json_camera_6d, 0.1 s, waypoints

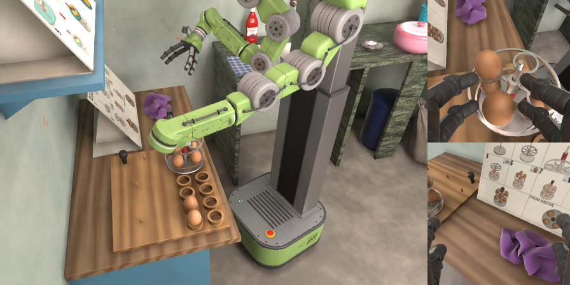R -157 -331 1433, -57 81 -12, -73 -43 53, 126, tips 18 -74 147, 18 74 147, -18 74 147, -18 -74 147. L -133 -14 1161, -1 1 100, 100 -2 1, 46, tips 18 31 146, 18 -31 146, -18 -32 146, -18 32 147. Base. Camera 884, -1 -77 -63
{"right": {"position": [-0.157, -0.331, 1.433], "rotation": [-0.381, -0.391, -0.838, -0.728, -0.431, 0.533], "gripper": 0.126, "thumb": [0.018, -0.074, 0.147], "index": [0.018, 0.074, 0.147], "middle": [-0.018, 0.074, 0.147], "ring": [-0.018, -0.074, 0.147]}, "left": {"position": [-0.133, -0.014, 1.161], "rotation": [-0.020, -1.000, 0.011, 1.000, -0.020, 0.010], "gripper": 0.046, "thumb": [0.018, 0.031, 0.146], "index": [0.018, -0.031, 0.146], "middle": [-0.018, -0.032, 0.146], "ring": [-0.018, 0.032, 0.147]}, "base": [0.000, 0.000, 0.000]}

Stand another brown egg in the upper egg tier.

{"right": {"position": [-0.157, -0.331, 1.433], "rotation": [-0.380, -0.392, -0.838, -0.728, -0.431, 0.532], "gripper": 0.126, "thumb": [0.018, -0.074, 0.147], "index": [0.018, 0.074, 0.147], "middle": [-0.018, 0.074, 0.147], "ring": [-0.018, -0.074, 0.147]}, "left": {"position": [-0.133, -0.022, 1.155], "rotation": [-0.014, -1.000, 0.012, 1.000, -0.014, 0.004], "gripper": 0.047, "thumb": [0.018, 0.030, 0.147], "index": [0.018, -0.032, 0.146], "middle": [-0.018, -0.032, 0.146], "ring": [-0.018, 0.032, 0.147]}, "base": [0.000, -0.001, 0.000]}
